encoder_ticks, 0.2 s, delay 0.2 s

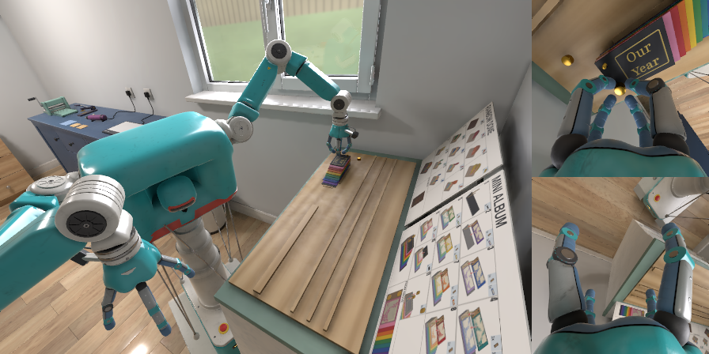R joints 88 46 -47 98 -84 115 162, 456 -163 208, -1 -1 -100, 0 100 -1, 126, tips 0 -73 123, 72 0 123, 0 72 123, -72 0 123. L joints 31 135 -71 107 130 -51 96, 209 652 73, 0 0 -100, 55 -84 0, 22, tips 0 18 123, 18 0 123, 0 -17 123, -19 0 123. Torso joints 323. Base. Camera 814 -109 611, -70 44 -56, 60 79 -13
3047,2569,1518,3159,1093,3357,3887,126,0,-73,123,72,0,123,0,72,123,-72,0,123,2396,3583,1235,3263,3530,1468,3144,22,0,18,123,18,0,123,0,-17,123,-19,0,123,323,0,0,2048

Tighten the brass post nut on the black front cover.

3047,2569,1518,3159,1093,3357,3887,126,0,-73,123,72,0,123,0,72,123,-72,0,123,2272,3600,1296,3264,3609,1522,3678,23,0,19,122,18,0,123,0,-17,123,-19,0,123,323,0,0,2048
